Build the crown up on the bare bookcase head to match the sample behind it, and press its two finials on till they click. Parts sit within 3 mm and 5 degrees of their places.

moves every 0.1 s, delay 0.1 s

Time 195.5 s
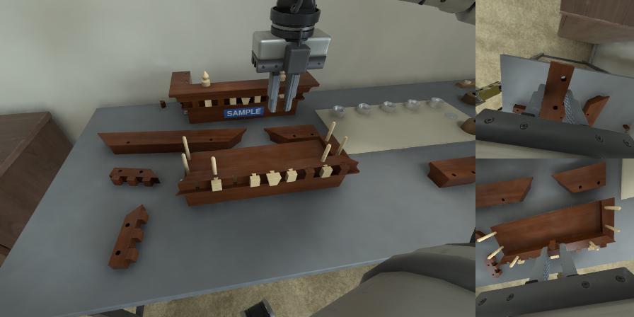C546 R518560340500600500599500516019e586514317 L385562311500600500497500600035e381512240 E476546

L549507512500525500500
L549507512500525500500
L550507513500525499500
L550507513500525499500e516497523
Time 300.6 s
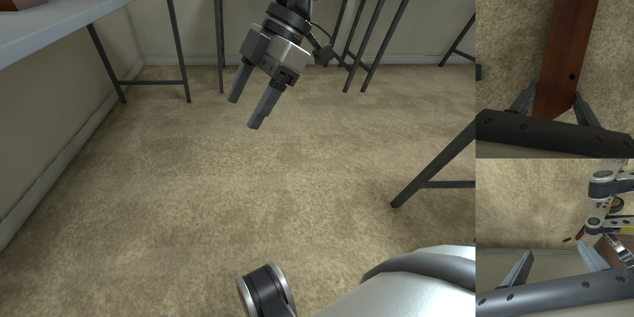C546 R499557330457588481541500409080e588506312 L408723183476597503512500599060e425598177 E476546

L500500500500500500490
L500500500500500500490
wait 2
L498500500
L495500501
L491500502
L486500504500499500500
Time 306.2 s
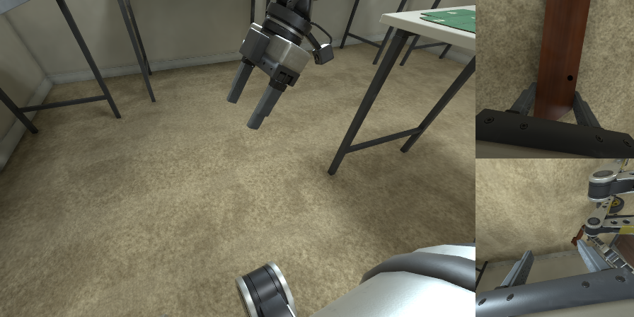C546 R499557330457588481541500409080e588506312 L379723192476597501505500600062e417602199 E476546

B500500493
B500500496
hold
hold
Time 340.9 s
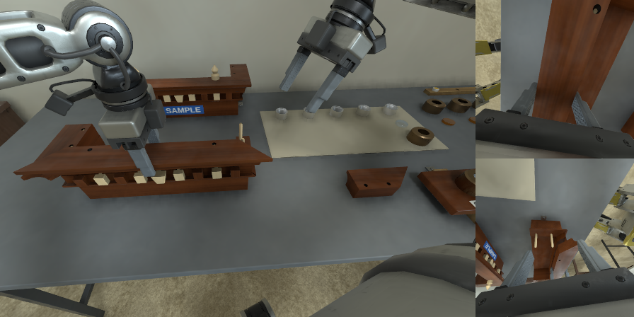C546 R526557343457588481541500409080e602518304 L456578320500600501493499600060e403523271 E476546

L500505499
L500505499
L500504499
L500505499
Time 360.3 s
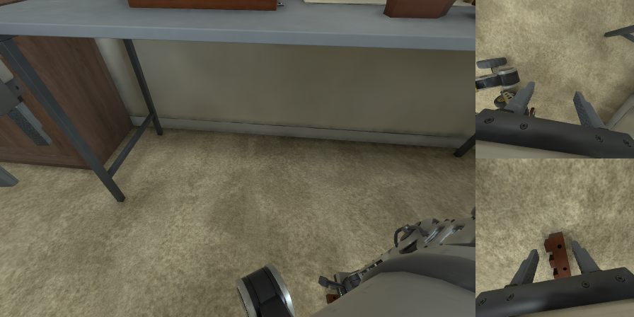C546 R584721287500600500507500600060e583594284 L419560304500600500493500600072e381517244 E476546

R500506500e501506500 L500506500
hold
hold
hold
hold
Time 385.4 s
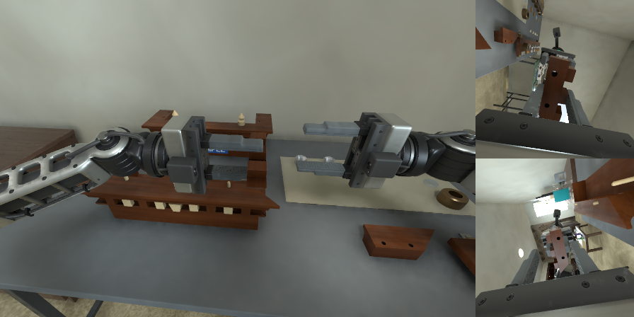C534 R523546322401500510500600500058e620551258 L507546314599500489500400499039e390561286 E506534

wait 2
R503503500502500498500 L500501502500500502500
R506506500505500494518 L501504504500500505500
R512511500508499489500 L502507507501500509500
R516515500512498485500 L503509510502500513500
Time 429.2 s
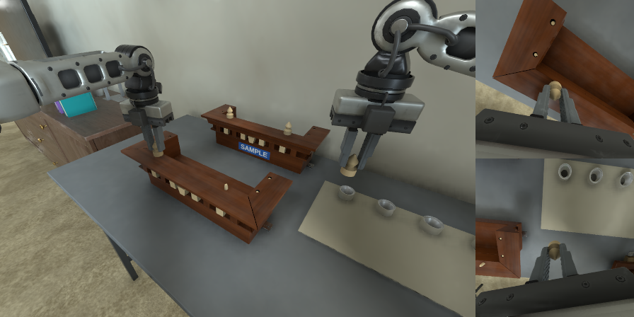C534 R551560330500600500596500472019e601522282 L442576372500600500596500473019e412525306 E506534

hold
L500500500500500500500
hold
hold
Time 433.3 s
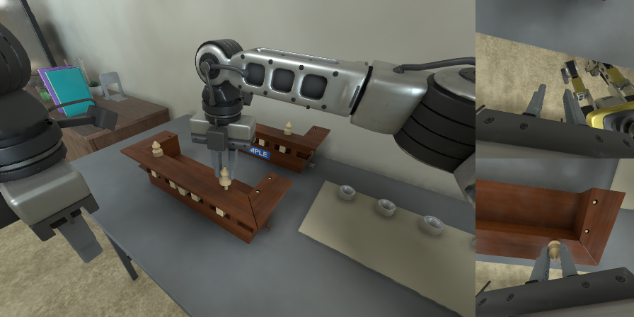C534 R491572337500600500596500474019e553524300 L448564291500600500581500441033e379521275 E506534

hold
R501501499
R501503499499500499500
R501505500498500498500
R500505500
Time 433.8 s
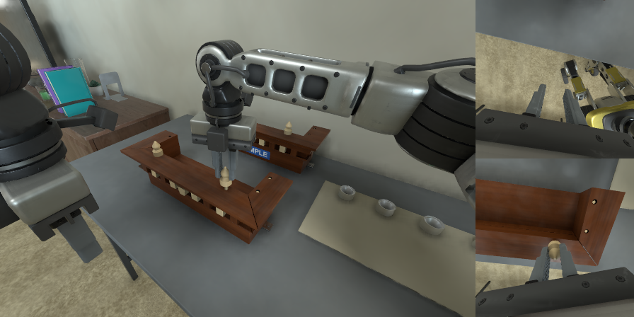C534 R491573337501600499596499474019e552525301 L448564291500600500581500441033e379521275 E506534

R500505500
R500505500
R500505500
R500505500
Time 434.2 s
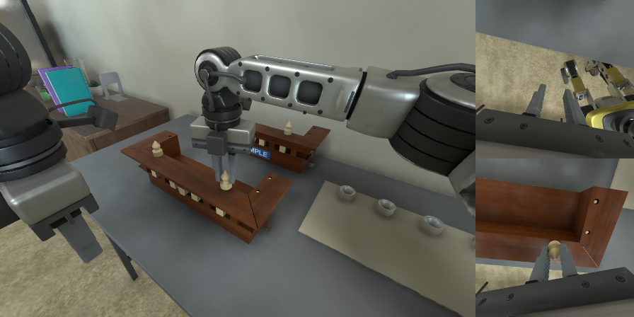C534 R491575337502600498596498474019e552526301 L448564291500600500581500441033e379521275 E506534

R500505500
R500506500
R500507500
R500509500
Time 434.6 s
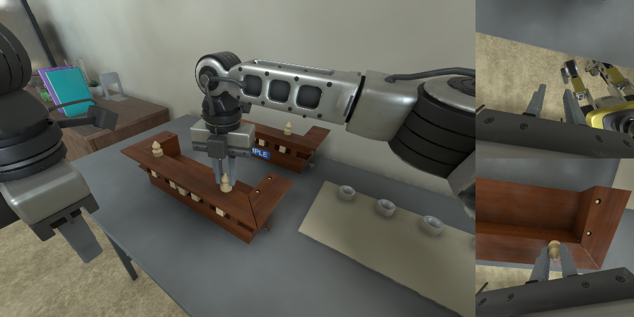C534 R491576337501600498596498474019e552527301 L448564291500600500581500441033e379521275 E506534

R500510500
R500500501500500500500
R500500500
hold
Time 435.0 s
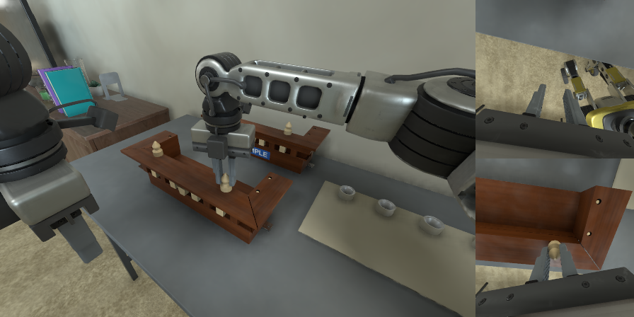C534 R491576337501600498596498474019e553526301 L448564291500600500581500441033e379521275 E506534

hold
hold
hold
R500499500
R500498500
hold
hold
R500500500
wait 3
R500500500500500500514
hold
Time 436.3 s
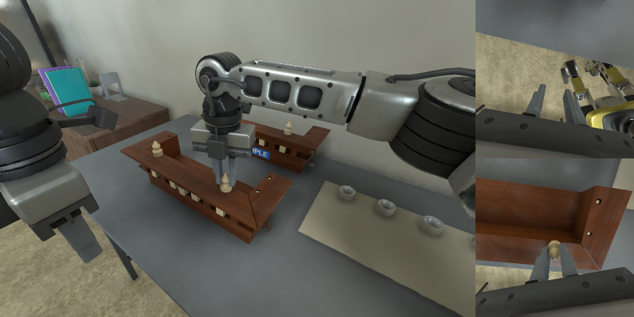C534 R491576337501600499596498474019e553526301 L448564291500600500581500441033e379521275 E506534

hold
hold
R500498500
R500493500
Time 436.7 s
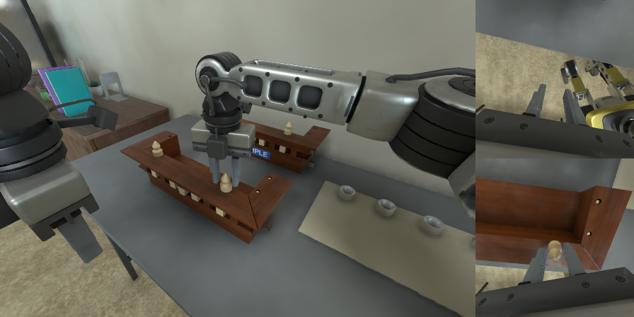C534 R491576337501600499596498474033e553526301 L448564291500600500581500441033e379521275 E506534

R501487499
R502479498
R505475496500497500500
R511475491500492500500
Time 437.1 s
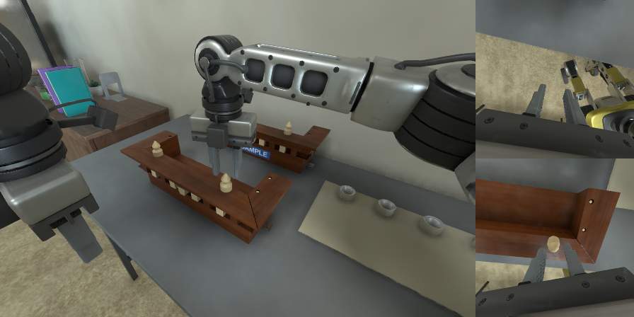C534 R492568336501600499597498475033e553522300 L448564291500600500581500441033e379521275 E506534

R518477484500487500500
R527482477500483500500
R533486472499479501500
R536488470499476500500e544489487
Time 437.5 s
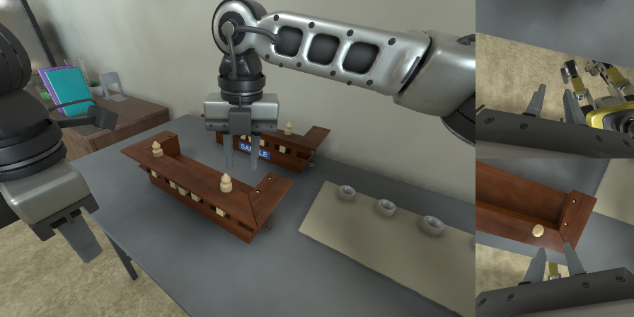C534 R503559326501600499600499500033e567519298 L448564291500600500581500441033e379521275 E506534

R536488469500476500500e543488484
R536489468500476500500e541494483
R537489468499475500500e539491479
R537489468499475500500e538491476
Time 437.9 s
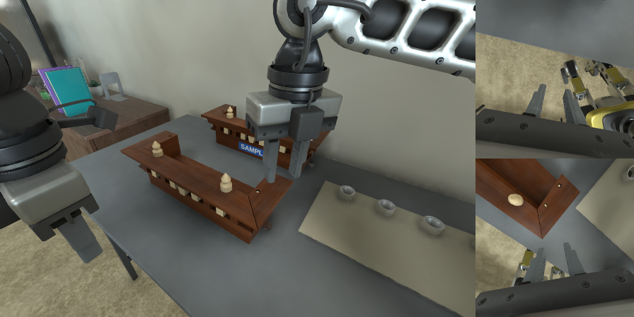C534 R519554312501600500593499537033e586514289 L448564291500600500581500441033e379521275 E506534

R536488468499476500500e537497476
R537489468500476500500e536496471
R535490470500477500500e534496469
R532490473499479500500e529501473
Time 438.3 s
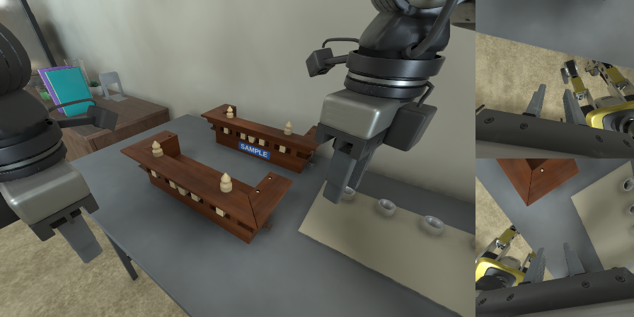C534 R535549299500600501574499567033e601512277 L448564291500600500581500441033e379521275 E506534

R526492478499482500500
R518495485499488500500
R510497491499493500500
R504499496
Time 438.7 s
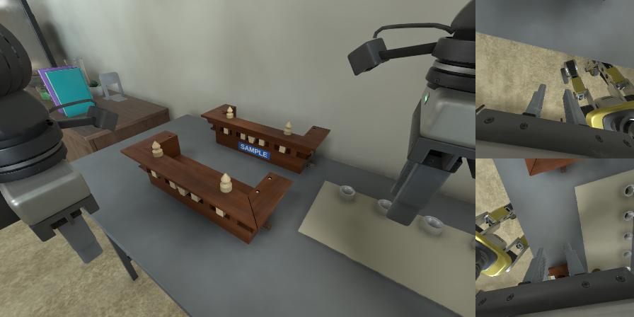C534 R544547291500600500559500581033e609514270 L448564291500600500581500441033e379521275 E506534

R501500499
hold
hold
hold
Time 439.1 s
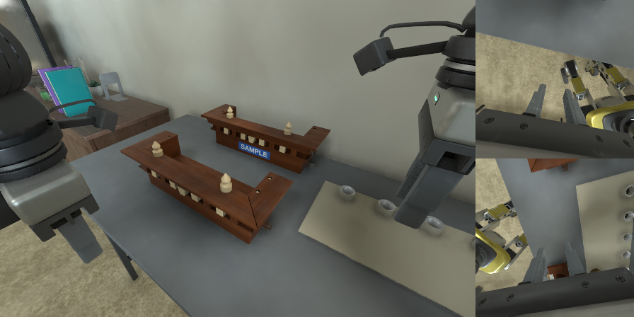C534 R544547291500600500559500581033e609514270 L448564291500600500581500441033e379521275 E506534

hold
hold
hold
hold
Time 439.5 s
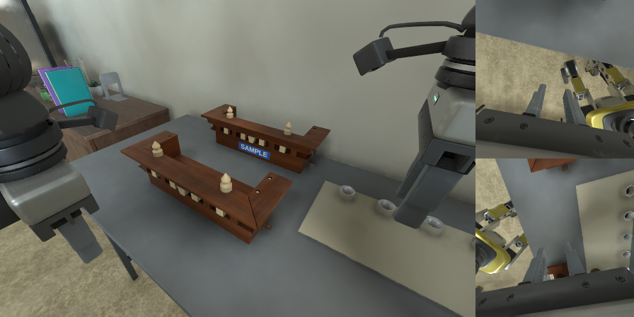C534 R544547291500600500559500581033e609514270 L448564291500600500581500441033e379521275 E506534

done
